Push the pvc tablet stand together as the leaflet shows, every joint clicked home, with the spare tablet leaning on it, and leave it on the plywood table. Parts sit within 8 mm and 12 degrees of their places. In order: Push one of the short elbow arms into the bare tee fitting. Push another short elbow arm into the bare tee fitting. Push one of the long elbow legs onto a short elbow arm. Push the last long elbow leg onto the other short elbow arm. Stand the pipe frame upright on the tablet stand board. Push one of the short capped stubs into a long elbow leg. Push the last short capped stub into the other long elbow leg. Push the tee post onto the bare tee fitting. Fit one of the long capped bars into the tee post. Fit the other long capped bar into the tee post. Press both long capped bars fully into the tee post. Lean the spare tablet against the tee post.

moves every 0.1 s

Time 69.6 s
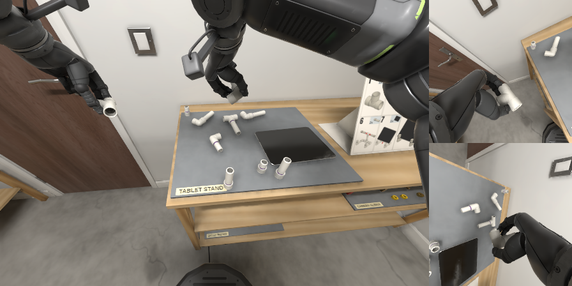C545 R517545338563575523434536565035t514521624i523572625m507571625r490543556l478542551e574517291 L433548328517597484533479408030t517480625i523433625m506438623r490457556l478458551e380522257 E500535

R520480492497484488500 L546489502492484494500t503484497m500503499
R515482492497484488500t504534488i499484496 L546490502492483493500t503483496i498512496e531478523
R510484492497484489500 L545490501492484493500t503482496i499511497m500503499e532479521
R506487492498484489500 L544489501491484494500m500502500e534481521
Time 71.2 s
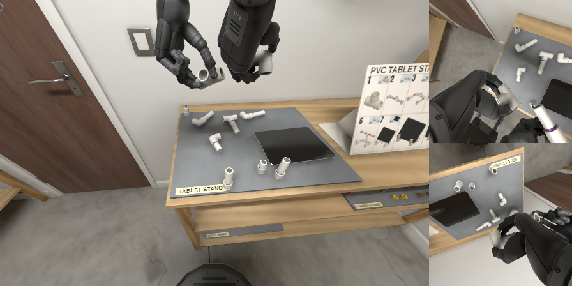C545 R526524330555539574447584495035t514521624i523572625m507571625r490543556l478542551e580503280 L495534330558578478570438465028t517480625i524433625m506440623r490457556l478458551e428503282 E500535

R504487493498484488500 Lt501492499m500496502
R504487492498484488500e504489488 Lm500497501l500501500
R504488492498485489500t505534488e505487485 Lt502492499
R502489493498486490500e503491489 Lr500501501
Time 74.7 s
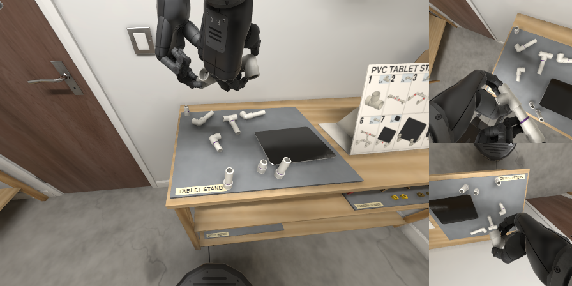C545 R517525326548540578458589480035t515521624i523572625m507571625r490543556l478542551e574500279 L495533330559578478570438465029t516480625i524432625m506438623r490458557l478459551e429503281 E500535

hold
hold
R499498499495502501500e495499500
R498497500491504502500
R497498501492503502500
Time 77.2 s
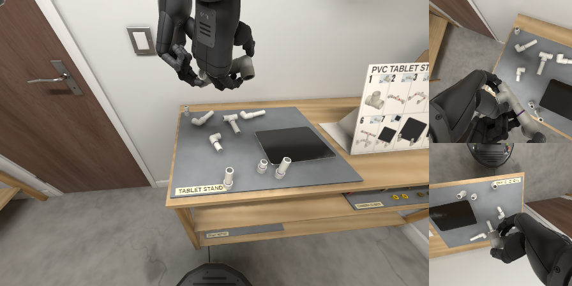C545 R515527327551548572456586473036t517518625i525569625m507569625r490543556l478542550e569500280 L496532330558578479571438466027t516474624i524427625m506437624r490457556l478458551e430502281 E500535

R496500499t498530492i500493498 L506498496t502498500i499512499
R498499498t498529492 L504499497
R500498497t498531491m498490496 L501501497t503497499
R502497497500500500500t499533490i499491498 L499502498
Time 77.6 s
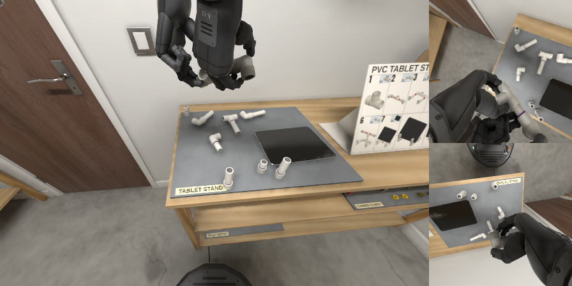C545 R515526326550548572456586473036t515519625i525571625m507569625r490543556l478542550e569500280 L496532330559578478570438466029t516477625i524430625m506437624r490457556l478458551e429502281 E500535

R503496497t500534490i499490498m498488496 L498502499e498499499
R503496497t501535489i499487497m499486495 L498501500t503493499m500499501
R503497498i499486496 L498501500
Rt502534489m499485494 Lt502492499i499505499m500498501
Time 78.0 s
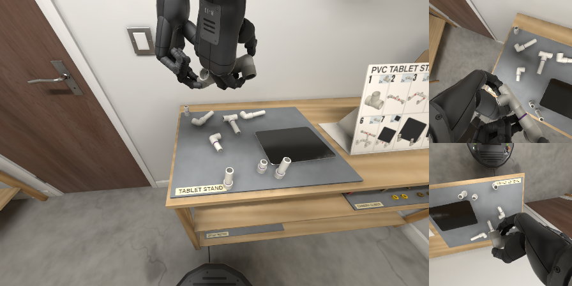C545 R516526326550548572456586473035t514520624i524572626m507570625r490543556l478542550e570500280 L495533330559578478570437465031t516481625i524433625m506437625r490457556l478458551e429502281 E500535

R502498499t503533489 L498500500i499505499m500499500r500501501l501501501
Lt502490499
Lt503489498i499506498m500501499l501500500
Rt503534488i499484496m498484494 Lt503488498i498508498r499499499
Lt503487498i498510497m500502499
Rm499483494 Lt503484497i498512497m500503499
R501499499t504534488 L500499499t504483497i499511497
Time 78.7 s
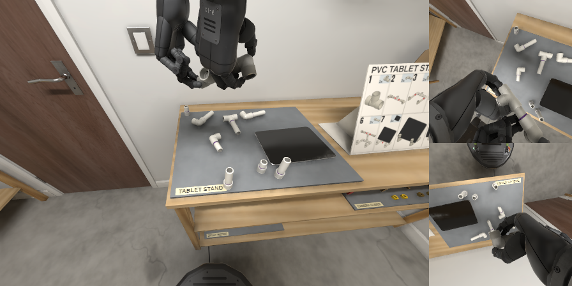C545 R516526326550548572456586473035t514521624i524572625m506571625r490543556l478542550e570500280 L495533330559578478570437465030t516482625i523435625m506439623r489457556l478458551e428502281 E500535

R500499500 L501498498t503487498i499507498
Lt501496499i500502499m500499500
Lt500501500i500499500m500498500
L501499499t500502500i500499500m500497500
Rt503533489m498484494 Lt500503500i500498500m500496500
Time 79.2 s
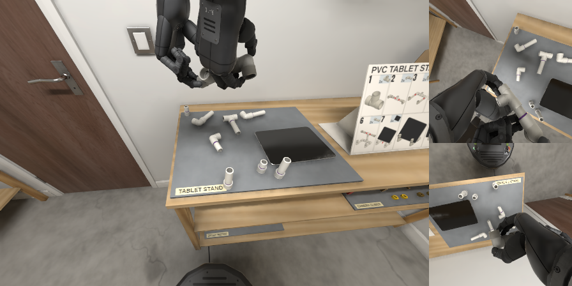C545 R516526326550548572456586473035t515521624i524572625m507571625r490543556l478542550e570500280 L495533330559578478570437465032t516483625i524433625m506438623r489457556l478458551e429502281 E500535

Lt500503500i499498500m500496501
Lt500506500i499493500m500492501r500501501l500501501
Lt500511500i499485501m500481502r500501502l500502504
Lt499512500i500478500m501473501r501503504l500501503
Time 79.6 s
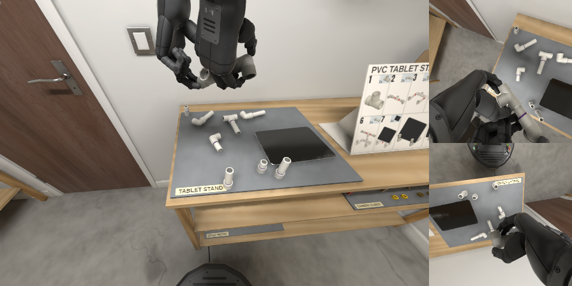C545 R516526326550548572456586473035t514521624i524572625m506571625r490543556l478542550e570500280 L495533330559578478570438465047t516488625i523424625m506428624r490458558l478459553e429502281 E500535

Lt499516499i500481500r501503504l501502503
Rt504532490i499485497 Lt498515498i501492499m500490500r500501506l501501504
Lt498513498i500499500m500498500l501501504
Lt497511498l500499503
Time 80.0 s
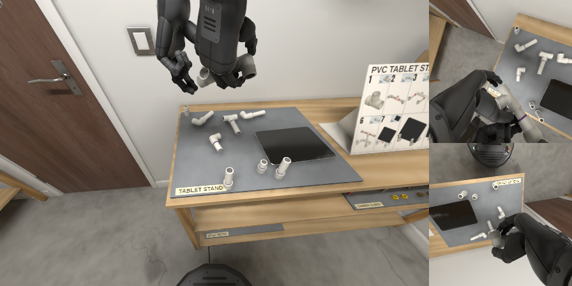C545 R516525326550548572456586473035t515521624i524572626m506571625r490543556l478541550e570500280 L495533331559578478570438466076t517499625i524408625m506408625r490460564l479461558e429502281 E500535

Lr500500502l500500502
Lt496508498
Rt504531490m499485494 Lt495507498
Rm499485495
Lt494506498
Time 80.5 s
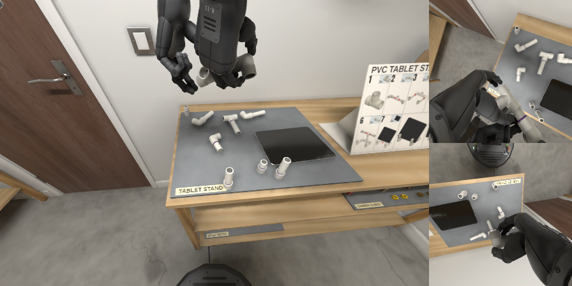C545 R516525326549548572456585473036t515521624i524572626m506571625r490543556l478541550e570500280 L495533331559578478570438466079t517503624i523408625m506408625r490460566l478461560e429502281 E500535

Lt494505498
R504499501 L501496497
R509497504 L501494497t494504499
R519492508e510495493 L500490497t493504499
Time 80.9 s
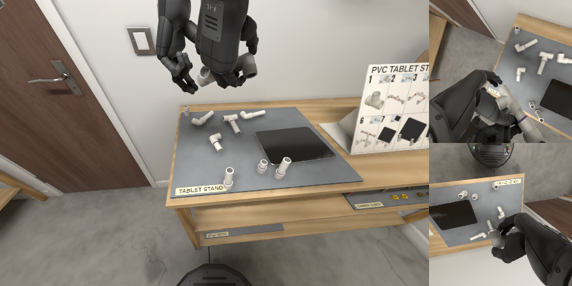C545 R517525326549548573456586473036t515521624i524572626m506571625r490543556l478541550e571500279 L495533331559578478570438466079t518503624i523408625m506408625r490460566l478461560e430502281 E500535

R532486513e517492487 L498486497
R541480516e521494488 L495481498t493504498
R545477516e522500491 L491480502t501498500
R546475517e521502493 L487481504501500501500t504494501
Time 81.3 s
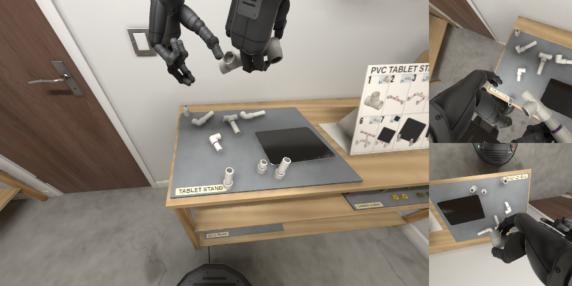C545 R531518333550548572456586473036t515521624i524572626m506571625r490543556l478542550e579498275 L493527331559578478570438466082t510505623i523408625m506408625r490460566l478461560e430501280 E500535

R546476518e518503495 L483487506501500502500t504493501
R538478520e510502498 L479497508502499506500t503493501i500506500m500506501
R525484524e498502503 L475513511503498510500t501489500i500512500m500512500
R507491529e484502509 L472527513505498514500t501495500i500501500m500501500
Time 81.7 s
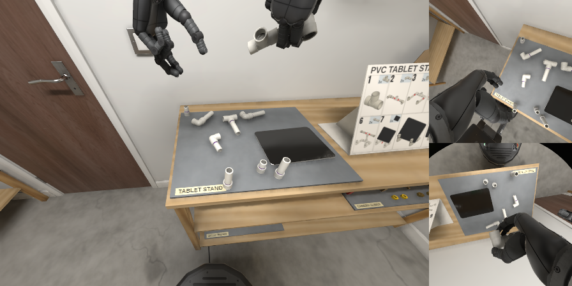C545 R546510341550549572456585473036t515521624i524572626m506571625r490543556l478542550e583499274 L485526335553583480575444465066t515495624i523414625m506414625r490460566l478461560e430500280 E500535

R490497533e472503514 L471536514505498516500t501484500i500505500m500505499r500500498l501499498
R481501529e468503515 L476540514505498517500t500497500m500504500r500500501l501500500
R483502521 L486542513505498516500t500497500m500505500r500500501
R491501511 L502542511505498514500t500492499i500504500m500504500r500499500l500501500
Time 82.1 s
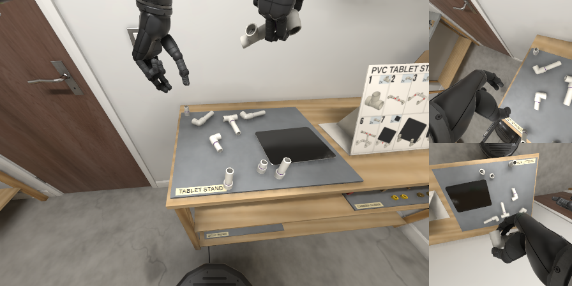C545 R542511353550549571456586473036t515521624i524572626m506571625r490543556l478542550e573500279 L476542341534593488586464464053t515487624i523419625m506419625r490460566l479461560e428503281 E500535

R497500503 L518543509505498512500t501480497i500509499m500508498r500500497l500500498
L528544508504498511500t500502500i501500500m500500501r500500501l500499500e533511515
L533545508504499511500m500497501r500500501l500500501
L532545508504499510500
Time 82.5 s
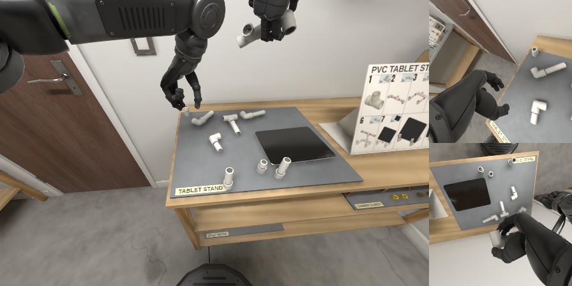C545 R541511354550548572456586473036t515521624i524572626m506571625r490543556l478542550e571500280 L484560345518598494591481464046t515482624i524421625m506421625r490460566l479461559e439507286 E500535

L532545508504498510500i500498500
L531543508503498509500e541532518
L530541507503499509500e537542520
L524534506503499507500e529542518
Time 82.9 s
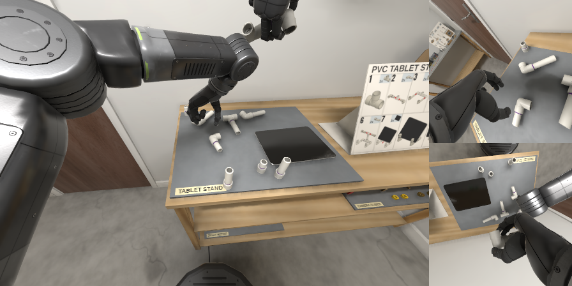C545 R541510354550548572456586473036t515521624i524572626m506571625r490543556l478542550e571500280 L496578349505600498594494466052t515487624i524419625m506420625r490460566l479461560e454519294 E500535

L516524503502499505500e520532512
L508512501502499503500e513520506
R499499498 L503505499501500501500e505512504
L500499500e501503501
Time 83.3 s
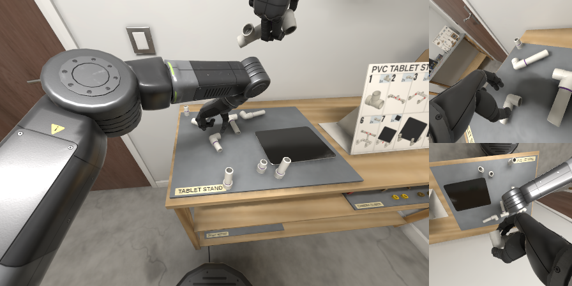C545 R541511354550548572456586473036t515521624i524572626m506571625r490543556l478542550e571500279 L500585350500600500594500467052t515487624i524419625m506420625r490460566l479461560e460528296 E500535

hold
hold
hold
hold
L499499499
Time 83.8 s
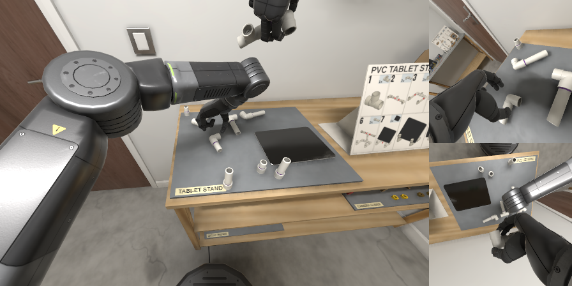C545 R541511354550548572456586473036t515521624i524572626m506571625r490543556l478542550e571500280 L500586350500600500594500466052t515487624i524419625m506420625r490460566l479461560e460528297 E500535

R498499498 L498499499
hold
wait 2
R499498499
L499500499
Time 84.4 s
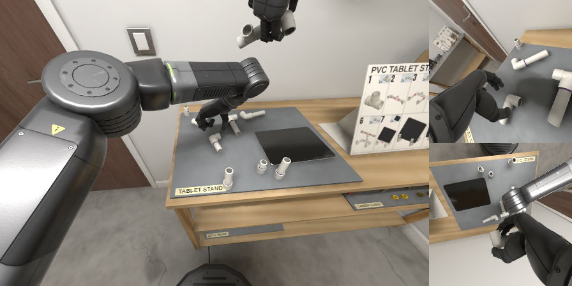C545 R541511354550548572456586473036t515521624i524572626m506571625r490543556l478542550e571500280 L500586350500600500594500466052t515487624i524419625m506420625r490460566l479461560e460528297 E500535

L499504499
L499510499e499511504
L500515499500501500500e496518506
L500518499e497521507
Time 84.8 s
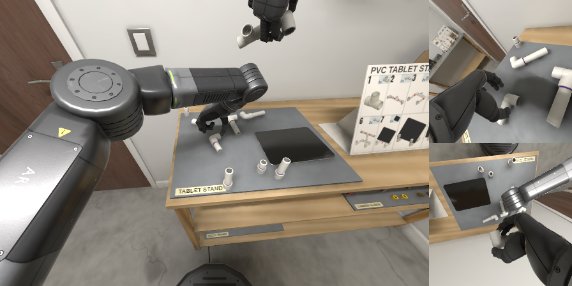C545 R541511354550548572456586473036t515521624i524572626m506571625r490543556l478542550e571500280 L500589351500600500594500466052t515487624i524419625m506420625r490460566l479461560e459532298 E500535

L499519499e497522507
L499516499e498521506
L499512498e498519505
L499508499e499514503
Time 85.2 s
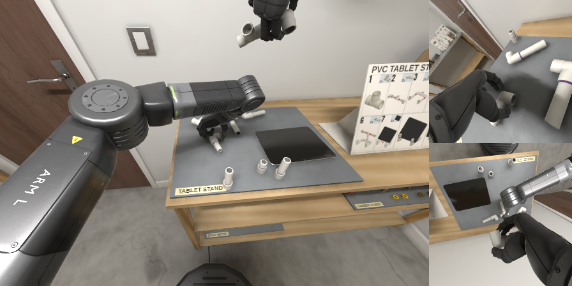C545 R541511354550548572456586473036t515521624i524572626m506571625r490543556l478542550e570500279 L500596350500600500594500465052t515487624i524419625m506420625r490460566l479461560e457539300 E500535

L499504499
hold
Rt503530491
Lt500496500i500503500m500503500
